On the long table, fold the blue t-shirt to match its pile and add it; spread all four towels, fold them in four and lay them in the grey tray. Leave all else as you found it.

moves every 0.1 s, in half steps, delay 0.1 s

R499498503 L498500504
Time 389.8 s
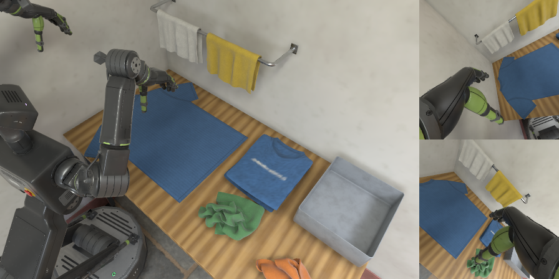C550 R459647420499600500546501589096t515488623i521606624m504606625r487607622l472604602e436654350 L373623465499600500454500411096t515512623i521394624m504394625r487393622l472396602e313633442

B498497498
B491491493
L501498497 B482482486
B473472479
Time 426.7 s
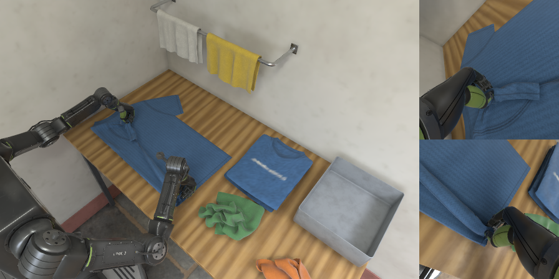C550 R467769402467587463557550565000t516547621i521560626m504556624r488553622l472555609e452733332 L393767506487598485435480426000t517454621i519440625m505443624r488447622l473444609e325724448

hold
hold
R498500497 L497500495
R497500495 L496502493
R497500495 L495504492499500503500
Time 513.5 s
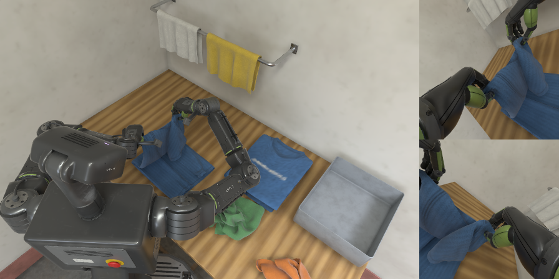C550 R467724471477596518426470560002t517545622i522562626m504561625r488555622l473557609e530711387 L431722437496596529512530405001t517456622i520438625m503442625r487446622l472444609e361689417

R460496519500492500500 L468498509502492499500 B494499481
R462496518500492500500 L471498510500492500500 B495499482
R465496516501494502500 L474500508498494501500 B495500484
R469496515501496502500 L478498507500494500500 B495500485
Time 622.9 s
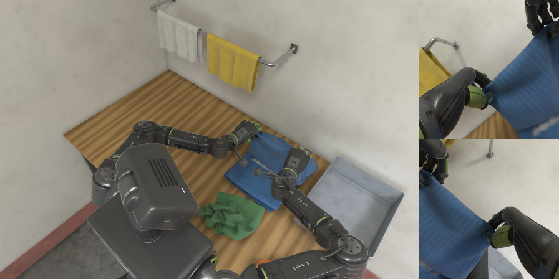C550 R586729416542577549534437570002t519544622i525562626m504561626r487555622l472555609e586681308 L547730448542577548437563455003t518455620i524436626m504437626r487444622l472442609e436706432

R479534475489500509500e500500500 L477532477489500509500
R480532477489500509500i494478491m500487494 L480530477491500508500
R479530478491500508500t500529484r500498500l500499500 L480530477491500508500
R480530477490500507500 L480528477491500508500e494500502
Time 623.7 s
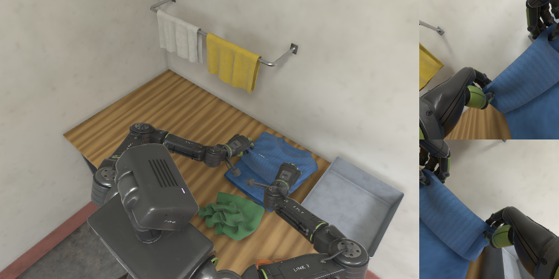C550 R578743406532588536541453578002t520544622i525561626m503559626r487554622l472554609e586683307 L539744439532588536430547447003t518455621i523437626m504437626r487444622l472442609e433708432

R484522482491498508500 L485520484491500508500l500501500
R486522483491500508500e499496503 L485520484491500508500
R485520484492500505500 L485520484491500508500
R486518485492500505500 L487518484493500507500
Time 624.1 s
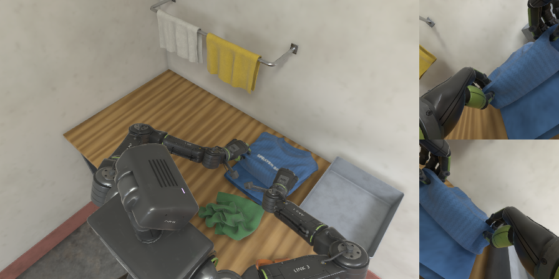C550 R575748403527591531543460581002t520543622i525561626m503559626r487554622l472554609e586683307 L536748436527591531427540444003t518455621i523437626m504437626r487444622l472443609e432709432

R487518484493500507500 L488516486492500505500
R488518486493500507500 L488516486492500505500r500501500
R488518486493500507500 L488514486493500507500
R488516489493500504500 L488514486494500506500
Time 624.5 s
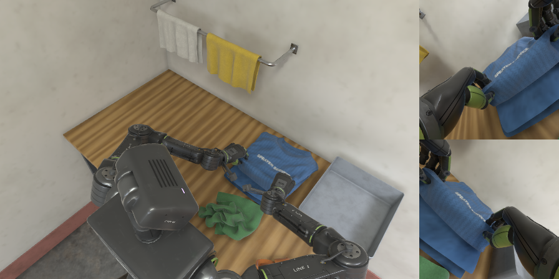C550 R571753400521594525545468583002t520543622i525561626m503559626r487554622l472554609e586684306 L533753432522594525425532442003t518456621i523437626m504438626r487445622l472443609e431709432

R492510491495500503500 L492506491495500503500
hold
L500496500500500500500t502474486
hold
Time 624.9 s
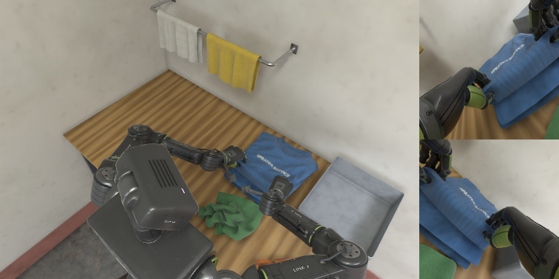C550 R570755398520595523546470584002t520543622i525561626m503559626r487554622l472554609e586684307 L532754431520595523425530441003t518456621i523437626m504438626r487445622l472443609e431710432

L499498498
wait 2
R498500497505500497500 L498500497505500497500
R496502493509500492500 L496502493509500492500e493506497
R492504491512500490500 L492504491512500490500
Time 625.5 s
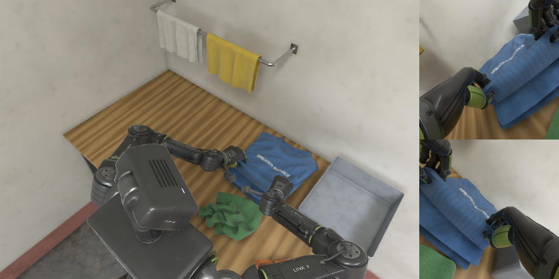C550 R571755398522594525545468583002t520543622i525561626m503559626r487554622l472554609e586686306 L532755431522594525426533442003t518456621i523437626m504438626r487445622l472443609e430710431

R492504491514500488500 L492506491514500488500m501513494
R492506491517500486500 L492508491516500487500
R493508490519502485500e496530501 L492508491518500484500
R492510488518502484500 L491508489518500484500
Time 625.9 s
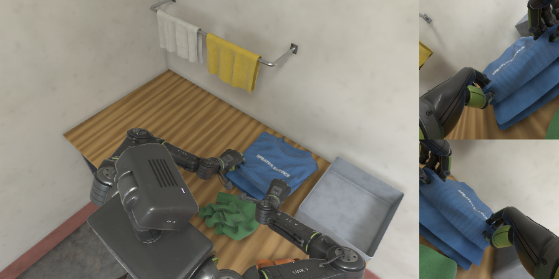C550 R569756397530588535541454579002t520543622i525561626m503559626r487554622l472554609e586692305 L531756430530589535429546446003t518455621i523437626m504437626r487445622l472443609e427715429

R491508489518500484500 L491508489518500484500
R491506489517500486500 L492506488516500485500
R492506491516500487500 L493506490516500487500
R494506494512500490500 L495506492514500488500
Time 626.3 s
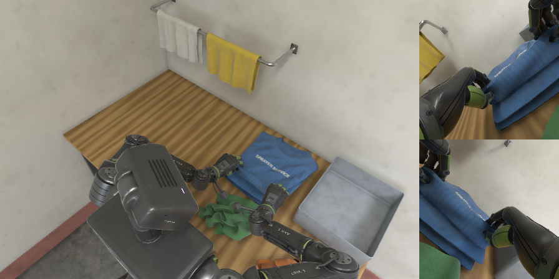C550 R568758395541578547535439571002t520544622i525562626m503559626r487554622l472554609e585699304 L530757428541578547436561454003t518455621i523436626m504437626r487445622l472443609e425721426

R497506495511500491500i494477490 L494506494511500491500i496523491
R498502497
hold
Lt503475486
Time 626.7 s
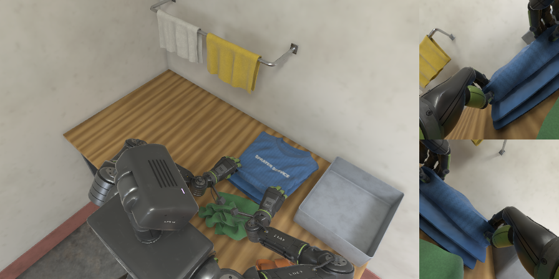C550 R568759395544574551532434568001t518544622i516562626m503559625r487554622l472554609e584702304 L529758427544574550438566457003t517454621i519436626m504437626r487445622l472443609e424723425

hold
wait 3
L500498500e507496503
L500498500502498499500e507496503
hold
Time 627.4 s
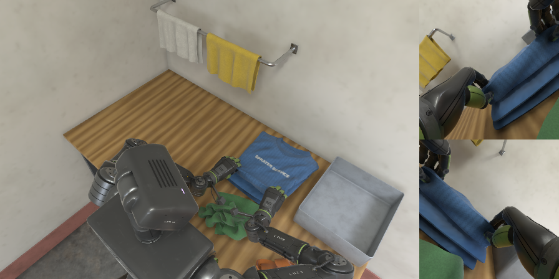C550 R568759395544574551532434568001t518545622i516562626m503558625r488553622l472554609e584701304 L530758428544574551439566457003t516454621i518436626m504437626r487445622l472443609e425722425

L499498498500500500500
hold
Rt502525487i504478492m501490496 Lt503476487
Rt501519491i504482494m501492496 Lt502479489i502522492m501512495
Rt500516493i503483495m501492497 Lt502483492i502519494m501511496
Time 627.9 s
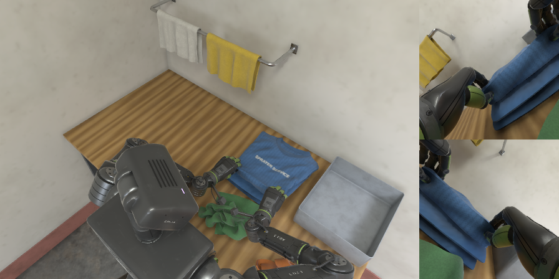C550 R568759395544574551532434568001t519544622i518562626m503558626r487553622l472554609e584701304 L530758428544574551439566457003t516454621i519436626m504437626r487445622l472443609e425722425

Rt498510496i502486496m501494498r500501500l500502500 Lt501487495i501517495m501509497
Rt497498500i502494498m501499499r500505500l500506500 Lt500489495i500515495
Rt496491502i502498499m501502499r500507499l500506500 Lt499494498i500512496m500507497r500499500l500499500
R498498497t496491502l500506500 L498496497t498504501i500507498m500504498r500496500l500496500
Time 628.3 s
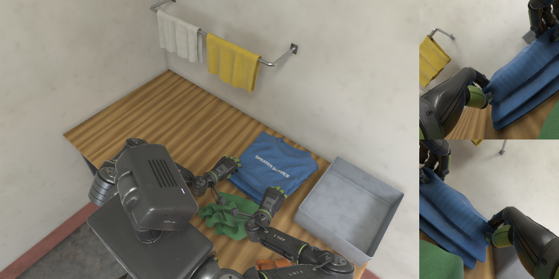C550 R568759395544574551532434568004t519540623i521561626m504559626r487556622l472558609e584701304 L530758428544574551439566457004t517456621i521437626m504437627r487445622l472443609e425722425

Rt496492501 Lt498510502i500503499m500503498r500495499l500495500
Rt497492500i500502499m500503500r500504500l500505500 Lt498512502i500500499m500500498r500493499l500493500
Lt498510502
R499496498t500496500i500505500m500505500r500505500l500505500 Lt498510501i500495500m500495500r500494500l500494500
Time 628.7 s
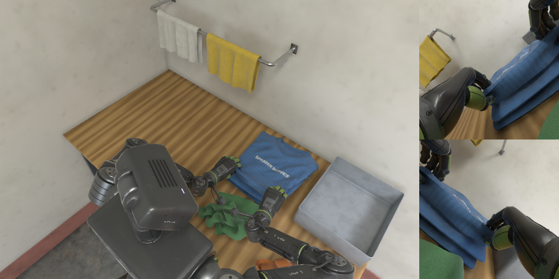C550 R568759394544574551532434568018t514529624i521561625m504562625r487563621l472564609e584702304 L530758427544574551439566457016t515469624i521438625m504438625r487438621l472436609e425722425

R498496497t501499500 L496498498t499505500
Rt501497500i500506500m500506500r500506500l500506500 L495498496t500504499i500494500m500494500r500494500l500494500
R498498497i500504500 L497496495m500496500
R495496496t500494500i500507500m500506500r500506500l500507500 L497496495t501504500i500494500m500494500r500494500l500494500
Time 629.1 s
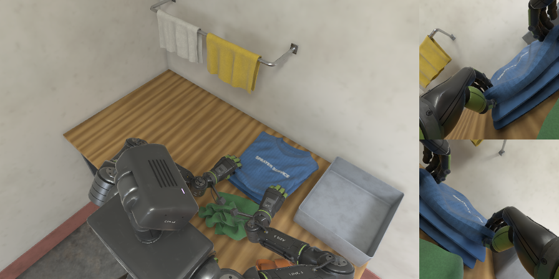C550 R567759394544574551532434568027t515526624i521567625m504568625r487569621l472570609e584701304 L529758427544574551439566457028t515475624i521432625m504432625r487432621l472430609e424722425

R494496494 L495496496498500501500
R496496493t500494500i500506500m500506500r500506500l500506500 L494496494t500506500i500495500m500494500r500494500l500494500
R495496492m500504500e501494502 L492494491t500504500
R487494487498500501500t501496500i500504500m500504500r500504500l500503500 L487492484t500504500i500496500m500496500r501496500l500496500
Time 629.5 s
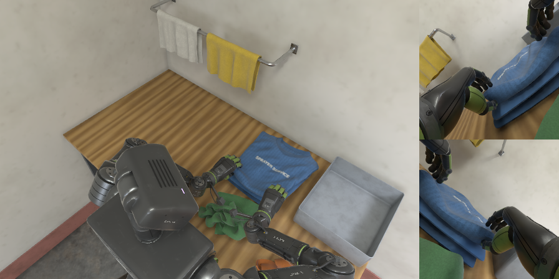C550 R567758393544574550532434568038t514521624i521573625m504573625r487574621l472576609e584701304 L528757426544575550439566456038t515479624i521427625m504427625r487426621l472424609e424722425

R473490473497500502500l500502500 L474488471498500501500
R465484458497500502500t500497500i500502500m500502500r500502500l500502500 L464484459497502502500t500503500i500497500m500498500r500498500l500498500
R464480456495500503500t500498500e504496488 L463480458496500505500
R471478466493500507500t500498500i500501500m500502500r500502500l500502500e506486491 L471478466493500507500t500502500m500498500r500498500l500498500
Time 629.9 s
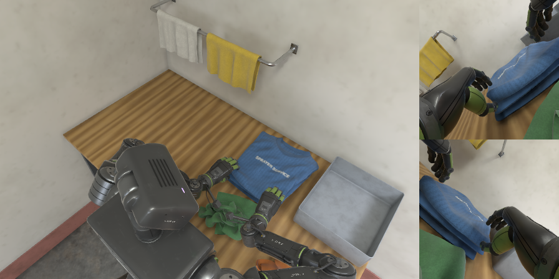C550 R560756386543576548534437570045t515517624i521577625m504577625r487577621l472579609e585701301 L522754419543576549437564455045t515483624i521423625m504423625r487423621l472421609e420723425

R482474480485500514500m500501500e507472493 L482474480483500514500m500499500
R492470491479500519500t500499500i500501500m500501500e512458490 L493468493477500520500t500501500m500499500
R494466494474500519500e513450491 L497464495477500523500
R494464494474500519500t500499500i499501500e510450493 L496462493477500523500t500501500i500499500l500499500
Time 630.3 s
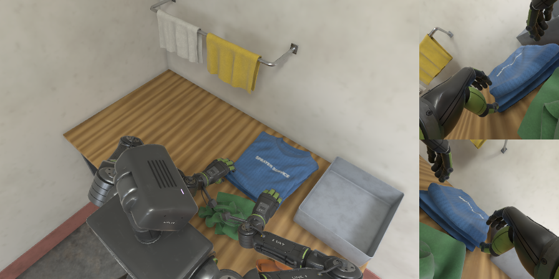C550 R557750382532587537541452578047t515516624i522577625m504578625r487579621l472581609e587693299 L519749416532588536430548447047t515484624i521422625m504422625r488422621l472420609e422717428

R496462493477500520500e507448493 L496460493477500520500
R496462493479498519500i500501500 L497460495479500519500
R497462495480498518500 L498462497480500518500
R498462497481500515500t500499500m500501500r500501500l500501500 L501462497481500515500t500501500m500499500r500499500e520462516
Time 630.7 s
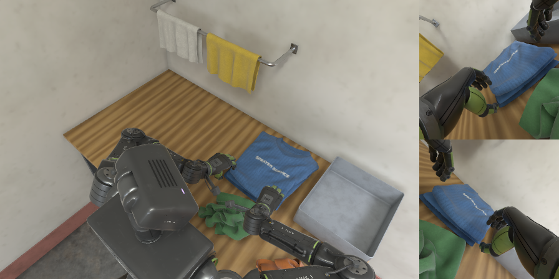C550 R556744381521595524545469584048t515515624i521578625m504578625r487579621l472581609e588682297 L518742415520595523425530441048t515485624i522422625m504422625r488422621l472419610e426710431

R499464498483500514500 L500464500483500514500
R498464501484500513500i500501500 L500464500485500514500i499499500l500499500
R500466500484500513500 L499466498485500514500
R500470500486500512500 L499468498486500512500i500499500
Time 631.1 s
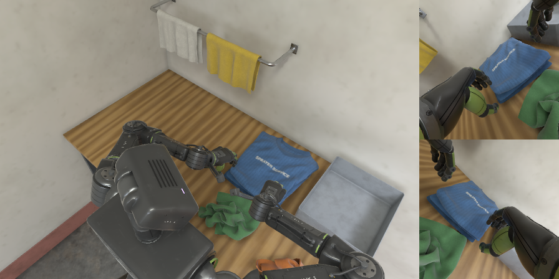C550 R556735381509599510548487587050t515515624i521579625m504579625r487579621l472581609e588674297 L518734414508599510422513438049t515485624i521421625m504421625r488421621l472418610e430703434

R499480498 L500480500
hold
hold
R501498497500500500500 L499498498500502500500
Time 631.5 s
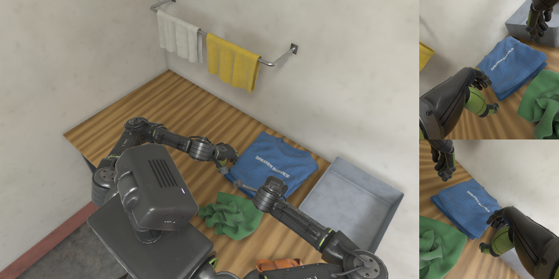C550 R556733381506600507549491587050t515514624i521579625m504579625r487579621l472581609e588672297 L518732414506600507422508438050t515486624i521421625m504421625r488421621l472418610e431702434

R506498491 L497506495500508500500
R511494483502498499500 L497514492498516501500
R513492480 L496520491499520503500
R515492476503498501500e503494460 L496520491499524503500m500499500r500499500
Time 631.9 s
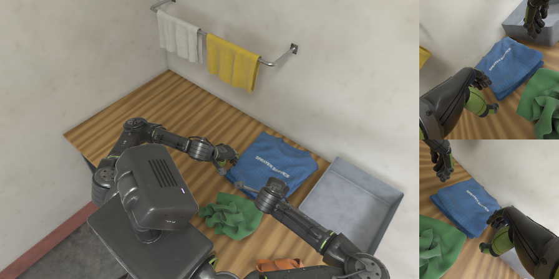C550 R557733379506600507548490587050t515514624i521579625m504579625r487579621l472581609e588673292 L518734413505600505417507444050t515486624i521421625m504421625r488421621l472418610e428703434

R519492474504498499500 L497524488498528501500
R521490470 L498528487498530501500
R524490467503498498500 L497530488498532501500
R524490467 L497532485498534504500t500501500
